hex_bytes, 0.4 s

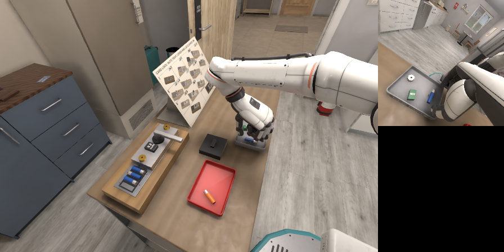R 215 524 461, 1 100 -1, 90 -2 -43, 38, tips 22 26 177, 21 108 178, 9 62 105, -14 57 94, -30 56 84. Base. Camera 581, -5 70 71, 100 7 0

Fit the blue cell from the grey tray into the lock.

8B680A91C800800800B9F800800800800800800800800800800800800800800800800800800
